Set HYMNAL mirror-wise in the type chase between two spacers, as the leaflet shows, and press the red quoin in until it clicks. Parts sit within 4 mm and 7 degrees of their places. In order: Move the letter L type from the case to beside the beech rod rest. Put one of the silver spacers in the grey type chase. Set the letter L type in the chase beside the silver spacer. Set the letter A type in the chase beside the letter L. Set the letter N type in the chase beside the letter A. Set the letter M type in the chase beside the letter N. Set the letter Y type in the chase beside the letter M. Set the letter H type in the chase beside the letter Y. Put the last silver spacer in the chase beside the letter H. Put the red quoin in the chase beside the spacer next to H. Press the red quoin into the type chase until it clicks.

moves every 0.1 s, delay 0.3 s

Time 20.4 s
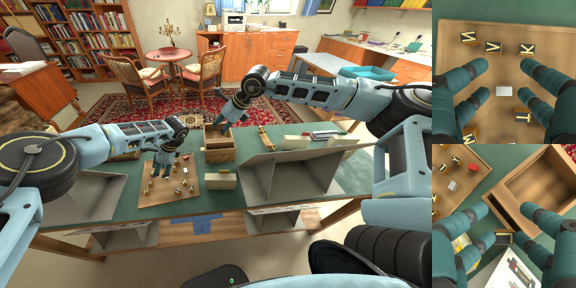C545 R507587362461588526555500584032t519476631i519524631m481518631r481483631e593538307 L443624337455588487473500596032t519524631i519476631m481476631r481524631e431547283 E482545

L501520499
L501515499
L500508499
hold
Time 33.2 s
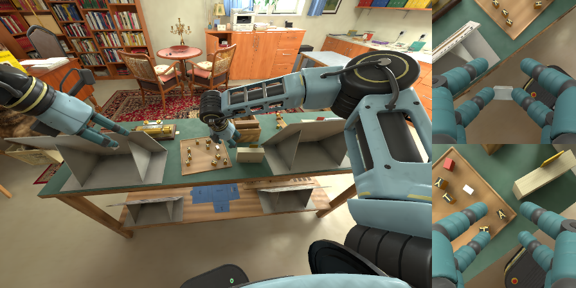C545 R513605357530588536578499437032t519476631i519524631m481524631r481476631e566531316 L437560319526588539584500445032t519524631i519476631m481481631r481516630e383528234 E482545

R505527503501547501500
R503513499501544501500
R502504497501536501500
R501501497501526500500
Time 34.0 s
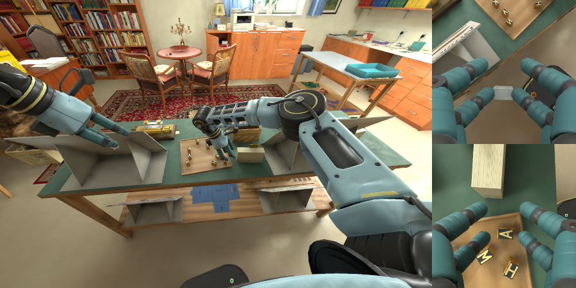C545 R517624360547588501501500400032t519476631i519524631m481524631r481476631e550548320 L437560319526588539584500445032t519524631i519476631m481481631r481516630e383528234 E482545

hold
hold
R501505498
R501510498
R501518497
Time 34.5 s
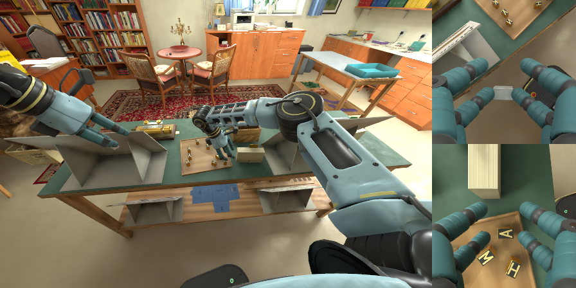C545 R516624360547588500499500400032t519476631i519524631m481524631r481476631e550548320 L437560319526588539584500445032t519524631i519476631m481481631r481516630e383528234 E482545

R501521497
R501520498
R501515499
R501510499
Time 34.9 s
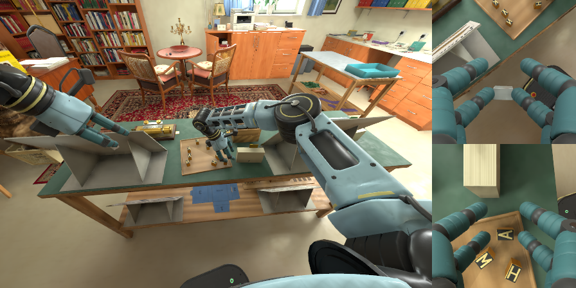C545 R516628359547588500499500400032t519476631i519524631m481524631r481476631e549551320 L437560319526588539584500445032t519524631i519476631m481481631r481516630e383528234 E482545

hold
hold
hold
hold
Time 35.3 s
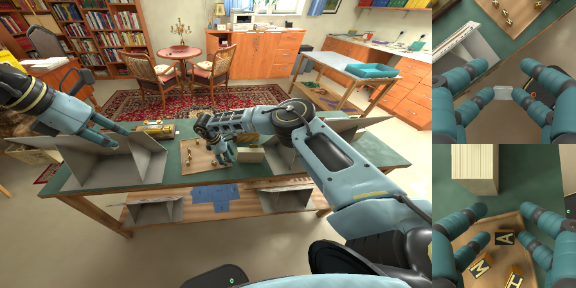C545 R517633359547588500499500400032t519476631i519524631m481524631r481476631e549553320 L437560319526588539584500445032t519524631i519476631m481481631r481516630e383528234 E482545

Rm500492501r500508501
Rm500485496r500515496
Rm500485496r500515496
Rm500485495r500515495
Rm500485495r500515495
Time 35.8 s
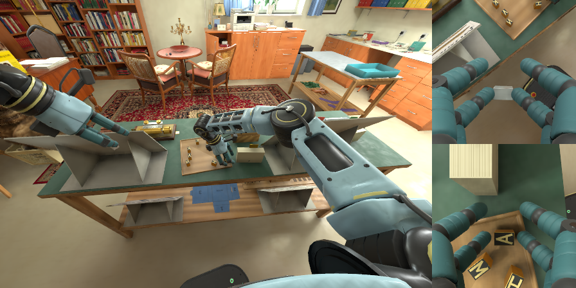C545 R517633359547588500499500400032t519476631i519524631m481519631r481481631e549553320 L437560319526588539584500445032t519524631i519476631m481481631r481516630e383528234 E482545

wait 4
R500492499
R500482499
R500466500501496500500
R500450501501491500500e509469498
R498436505500480500500
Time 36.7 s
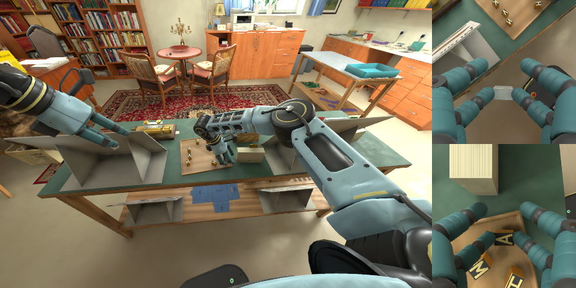C545 R516632359547588500499500400032t519476631i519524631m481518631r481483631e549552320 L437560319526588539584500445032t519524631i519476631m481481631r481516630e383528234 E482545

R496425509500469500500
R493418513500460500500
R492414516500454499500
R490413518500451499500
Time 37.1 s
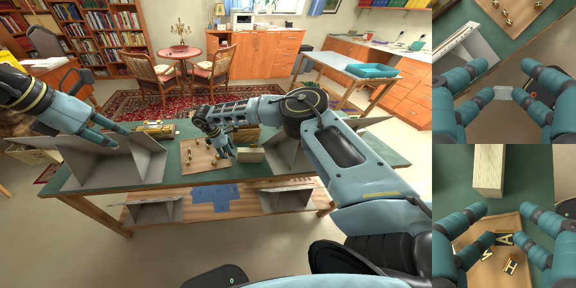C545 R516616360546588507512501401032t519476631i519524631m481518631r481483631e553540319 L437560319526588539584500445032t519524631i519476631m481481631r481516630e383528234 E482545

R490413518500450499500
R489415517500449499500
R490419516500449499500
R491434512501449499500e522481488
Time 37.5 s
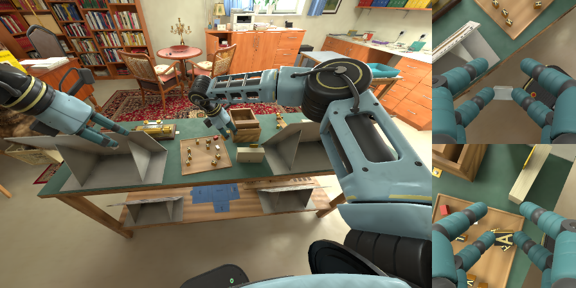C545 R513589367537588528559501419032t519476631i519524631m481518631r481483631e560527315 L437560319526588539584500445032t519524631i519476631m481481631r481516630e383528234 E482545

R492451509501450500500
R494471505501450500500
R496486502501450500500
R497495500500451500500
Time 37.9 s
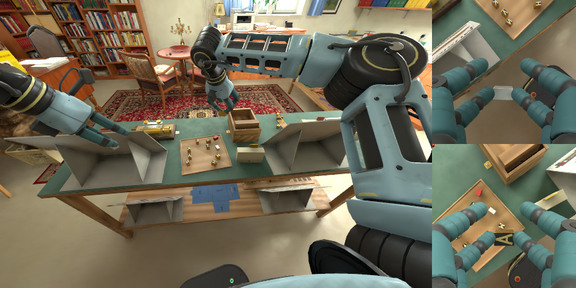C545 R509565372517588544593500463032t519476631i519524631m481518631r481483631e567521311 L437560319526588539584500445032t519524631i519476631m481481631r481516630e383528234 E482545

R497499499500453500500
R498500498500462500500
R499499498501472500500
R499500498500483500500
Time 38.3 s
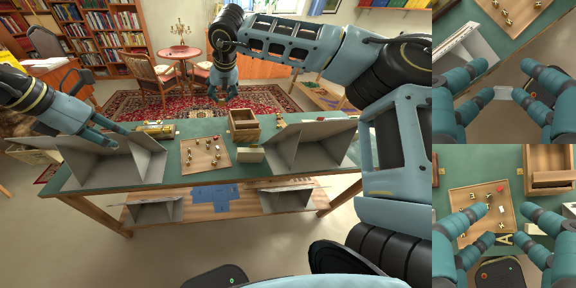C545 R506560373492588547598500517032t519476631i519524631m481518631r481483631e577524310 L437560319526588539584500445032t519524631i519476631m481481631r481516630e382528234 E482545

hold
hold
hold
hold
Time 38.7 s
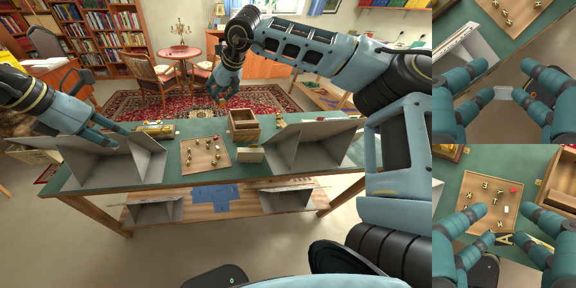C545 R505560373478588542588499547032t519476631i519524631m481518631r481483631e581527309 L437560319526588539584500445032t519524631i519476631m481481631r481516630e382528234 E482545

hold
B499498500
B498495501
B497491502
B496488503
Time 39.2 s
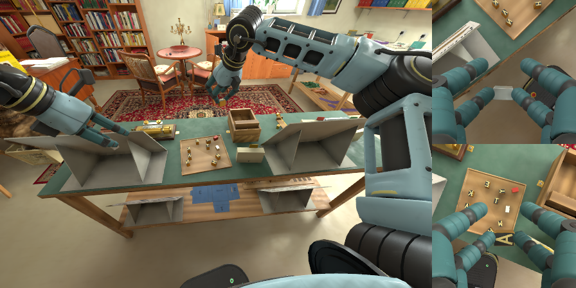C545 R505560373478588542588500548032t519476631i519524631m481518631r481483631e581527309 L437560319526588539584500445032t519524631i519476631m481481631r481516630e383528234 E482545

R503499499 B494484504
B492480505
B491476506
B490473507
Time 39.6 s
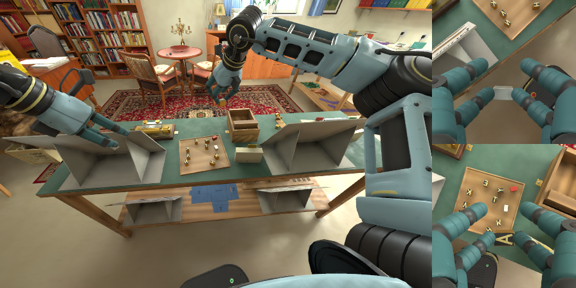C545 R505560373478588542588500548032t519476631i519524631m481518631r481483631e582527309 L437560319526588539584500445032t519524631i519476631m481481631r481516630e384528234 E482545

B489469508
B488466509
B487463510
B485460510
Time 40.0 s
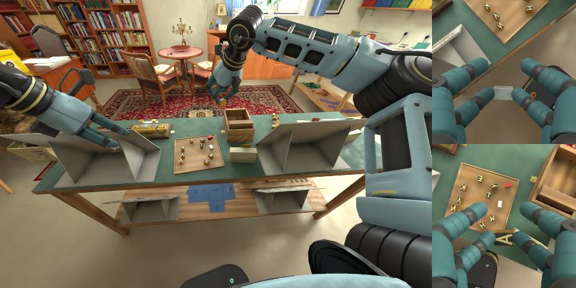C545 R505560373478588542588500548032t519476631i519524631m481518631r481483631e583527310 L437560319526588539584500445032t519524631i519476631m481481631r481516630e384528234 E482545

B484456511
B483453512
B482450513
B481447513
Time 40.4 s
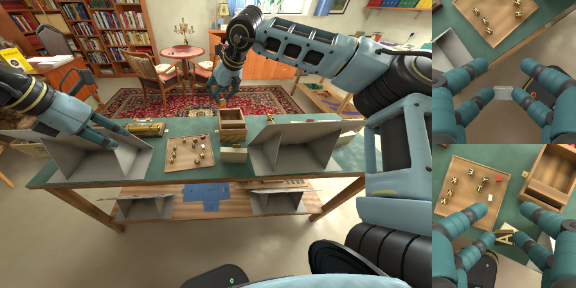C545 R505560373478588541588500548032t519476631i519524631m481518631r481483631e583527310 L437560319526588539584500445032t519524631i519476631m481481631r481516630e385528234 E482545

B481445514
B480442514
B479440515
B478438516
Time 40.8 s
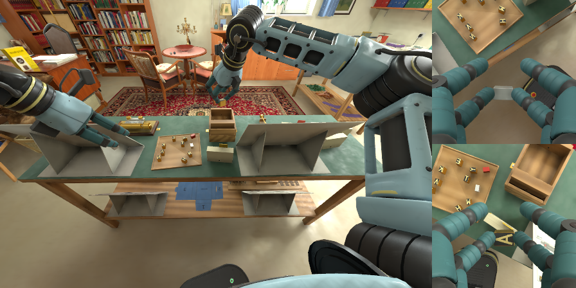C545 R505560373478588542588500548032t519476631i519524631m481518631r481483631e584527310 L437560319526588539584500445032t519524631i519476631m481481631r481516630e386528234 E482545

B477436517
B476433517
B475431517
B475430517
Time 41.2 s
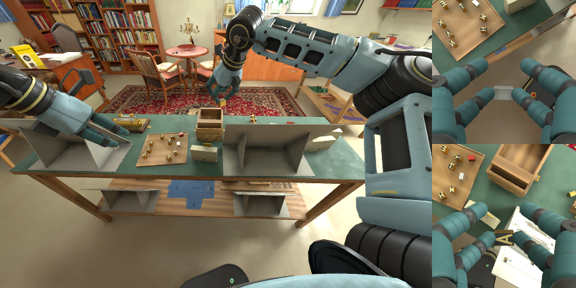C545 R505560373478588542588500548032t519476631i519524631m481518631r481483631e584527310 L437560319526588539584500445032t519524631i519476631m481481631r481516630e386528233 E482545

B475429518
B475428518
B474427518
B474426519
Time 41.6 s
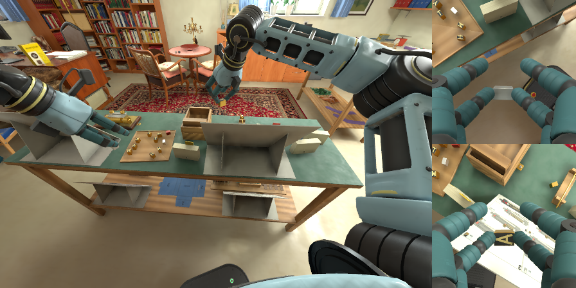C545 R505560373478588542588500548032t519476631i519524631m481518631r481483631e584527310 L437560319526588539584500445032t519524631i519476631m481481631r481516630e386528234 E482545

B474425519
B473424519
B473424519
B473424519
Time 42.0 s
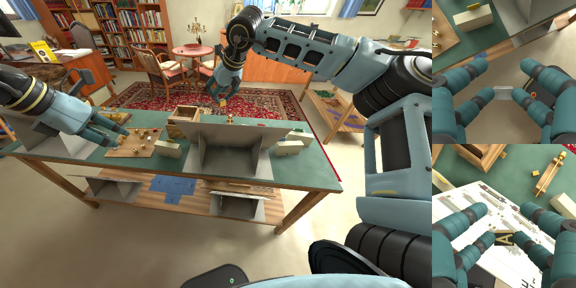C545 R505560373478588542588500548032t519476631i519524631m481518631r481483631e584527310 L437560319526588539584500445032t519524631i519476631m481481631r481516630e387528234 E482545

B474424519
B473424519
B474425519
B474425519
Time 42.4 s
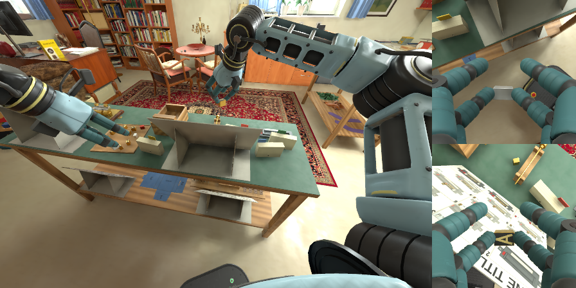C545 R505560373478588542588500548032t519476631i519524631m481518631r481483631e584527310 L437560319526588539584500445032t519524631i519476631m481481631r481516630e386528234 E482545

B474426519
B474427519
B475429518
B475430517
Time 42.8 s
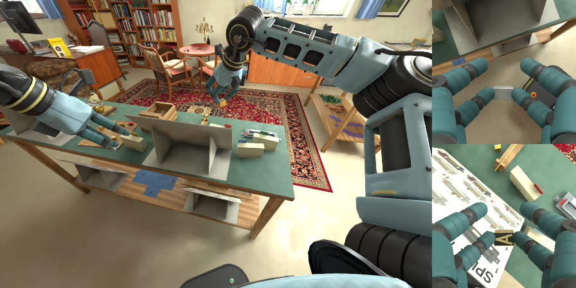C545 R505560373478588542588500548032t519476631i519524631m481518631r481483631e584527310 L437560319526588539584500445032t519524631i519476631m481481631r481516630e386528233 E482545

B475431517
B476433517
B477435517
B478437516
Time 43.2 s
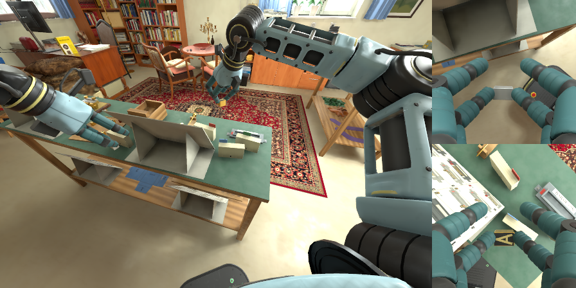C545 R505560373478588542588500548032t519476631i519524631m481518631r481483631e584527310 L437560319526588539584500445032t519524631i519476631m481481631r481516630e386528233 E482545

B478439515
B479441515
B480444514
B481446514
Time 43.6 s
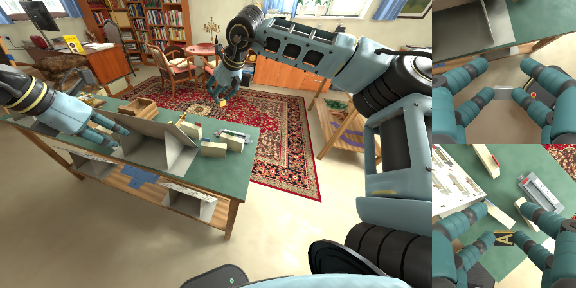C545 R505560373478588542588500548032t519476631i519524631m481518631r481483631e583527310 L437560319526588539584500445032t519524631i519476631m481481631r481516630e385528234 E482545

B482449513
B483452512
B484456511
B485459510
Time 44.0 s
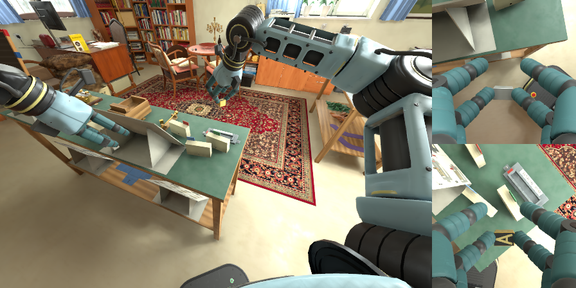C545 R505560373478588542588500548032t519476631i519524631m481518631r481483631e583527310 L437560319526588539584500445032t519524631i519476631m481481631r481516630e385528234 E482545

B486462510
B487465509
B488468508
B490471507
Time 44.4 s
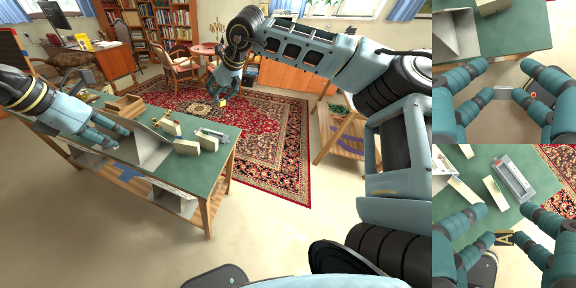C545 R505560373478588542588500548032t519476631i519524631m481518631r481483631e582527310 L437560319526588539584500445032t519524631i519476631m481481631r481516630e384528234 E482545

B491475506
B493479506
B494483505
B495486504
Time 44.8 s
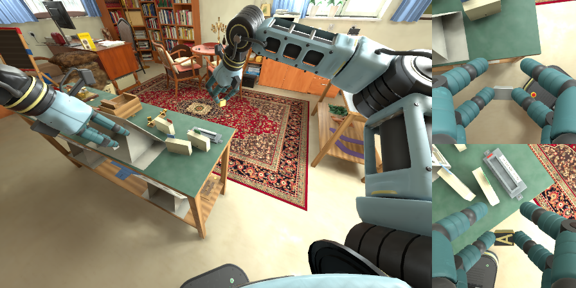C545 R505560373477588542588500548032t519476631i519524631m481518631r481483631e581527310 L437560319526588539584500445032t519524631i519476631m481481631r481516630e383528234 E482545

B496490502
B497494501
hold
hold
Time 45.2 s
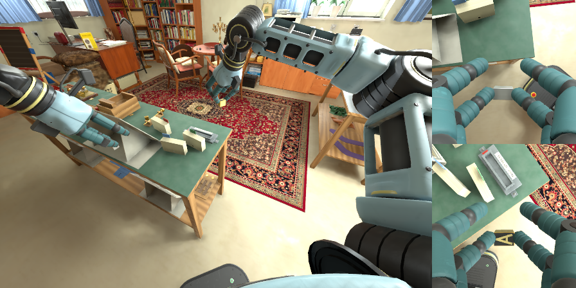C545 R505560373478588541588500548032t519476631i519524631m481518631r481483631e581527309 L437560319526588539584500445032t519524631i519476631m481481631r481516630e383528234 E482545

hold
hold
hold
hold
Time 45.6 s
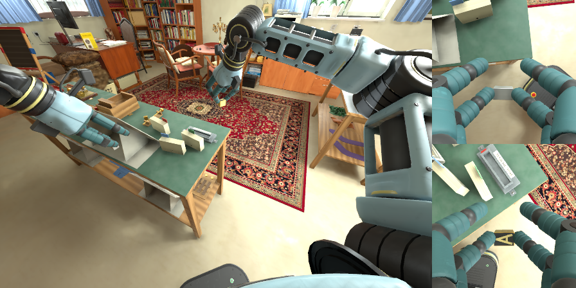C545 R505560373478588542588500548032t519476631i519524631m481518631r481483631e581527310 L437560319526588539584500445032t519524631i519476631m481481631r481516630e382528235 E482545

B500499501
B501496502
B502492505
B504488508
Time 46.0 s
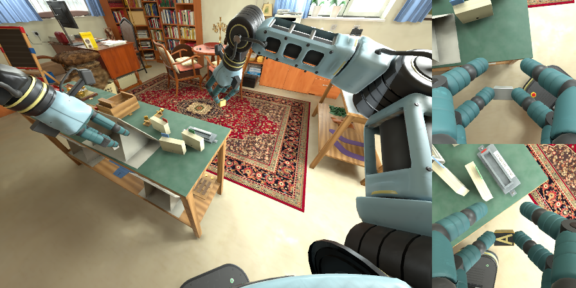C545 R505560373478588542588500548032t519476631i519524631m481518631r481483631e581527310 L437560319526588539584500445032t519524631i519476631m481481631r481516630e382528234 E482545

B505484511
B506479513
B507475515
B509471518
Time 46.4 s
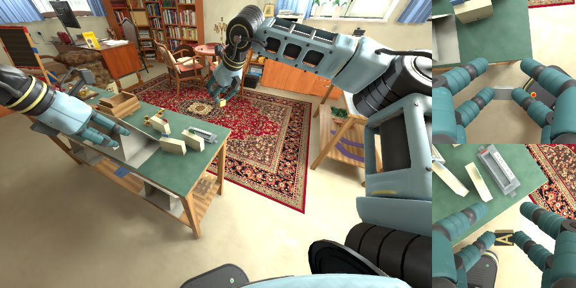C545 R505560373478588542588500548032t519476631i519524631m481518631r481483631e582527311 L437560319526588539584500445032t519524631i519476631m481481631r481516630e384528235 E482545

B510467521
B511463524
B512460526
B514457528
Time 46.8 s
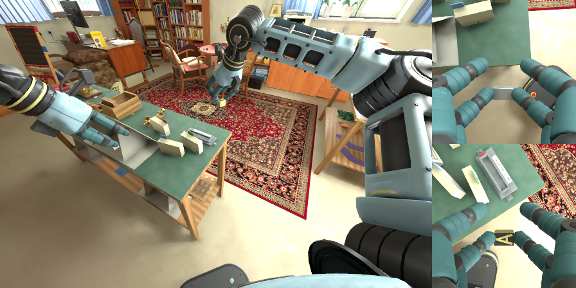C545 R505560373478588542588500548032t519476631i519524631m481518631r481483631e582527312 L437560319526588539584500445032t519524631i519476631m481481631r481516630e384528235 E482545

B515453530
B516449532
B517446534
B518444536
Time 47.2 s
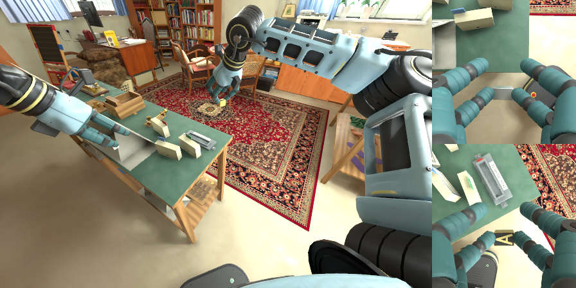C545 R505560373478588542588500548032t519476631i519524631m481518631r481483631e582527312 L437560319526588539584500445032t519524631i519476631m481481631r481516630e385528235 E482545

B519441538
B520438540
B521435542
B522433543
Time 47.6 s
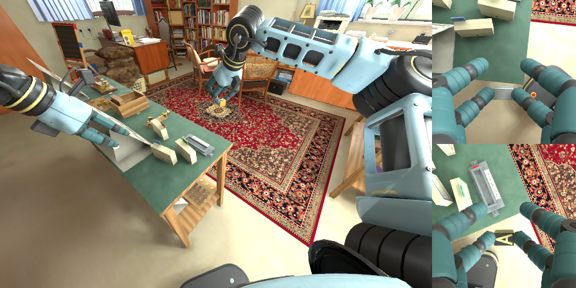C545 R505560373478588542588500548032t519476631i519524631m481518631r481483631e582527313 L437560319526588539584500445032t519524631i519476631m481481631r481516630e385528235 E482545

B522432544
B523430545
B523429546
B524427547
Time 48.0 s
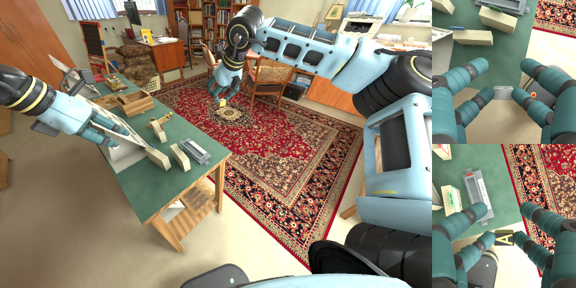C545 R505560373478588542588500548032t519476631i519524631m481518631r481483631e582527313 L437560319526588539584500445032t519524631i519476631m481481631r481516630e385528235 E482545

B525426548
B525425549
B525425549
B525424549
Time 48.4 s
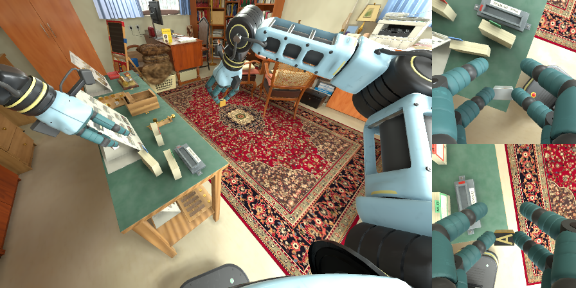C545 R505560373478588542588500548032t519476631i519524631m481518631r481483631e582527314 L437560319526588539584500445032t519524631i519476631m481481631r481516630e386528235 E482545

B525424549
B525424549
B525424548
B525425548
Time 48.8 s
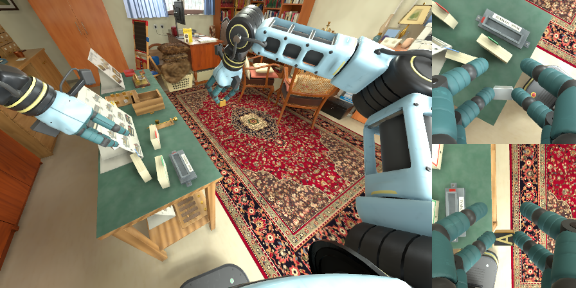C545 R505560373478588542588500548032t519476631i519524631m481518631r481483631e582527313 L437560319526588539584500445032t519524631i519476631m481481631r481516630e386528235 E482545

B524426548
B524427547
B524428546
B524430545
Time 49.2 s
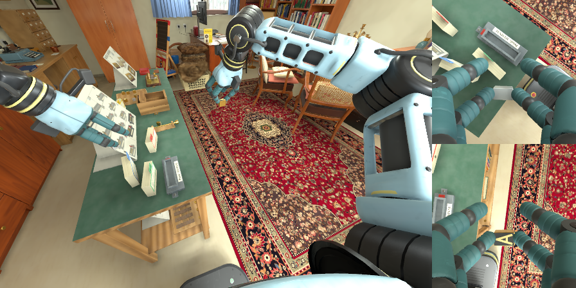C545 R505560373478588542588500548032t519476631i519524631m481518631r481483631e582527313 L437560319526588539584500445032t519524631i519476631m481481631r481516630e385528235 E482545

B522430544
B521433542
B520435541
B520438540
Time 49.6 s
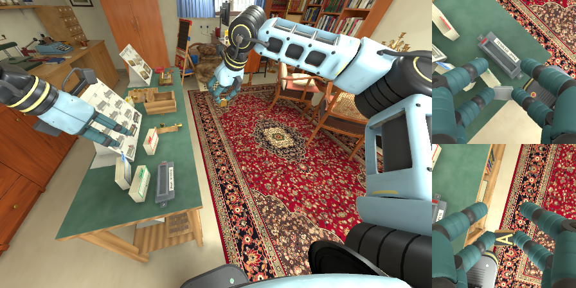C545 R509559374479588542588498548032t519476631i519524631m481518631r481483631e594529314 L441561320527588540584499445032t519524631i519476631m481481631r481516630e395527239 E482545

B520441539
B519444537
B517447535
B516450532
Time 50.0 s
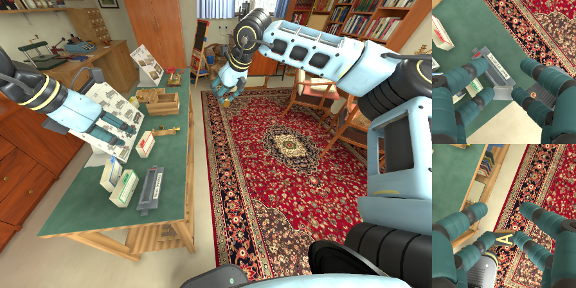C545 R509560374477588541588500548032t519476631i519524631m481518631r481483631e588529313 L440560320526588539584500445032t519524631i519476631m481481631r481516630e389527238 E482545

B515453530
B514455530
B512458527
B510463523
